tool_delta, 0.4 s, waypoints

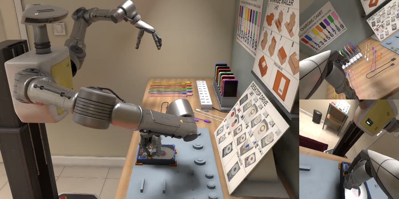R -10 611 928, -3 100 2, -85 -4 53, 0, tips 18 39 123, 19 60 124, 7 48 71, -11 45 63. L -18 327 1560, 0 100 0, -100 0 9, 104, tips 9 10 133, 25 -112 135, 6 -113 135, -11 -113 131. Base. Camera 662, -1 38 92, 100 2 0

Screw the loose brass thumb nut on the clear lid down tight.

R504499501499499525501t502525488i504479487m500501498r500501499 L501500499500500500500 B500500500
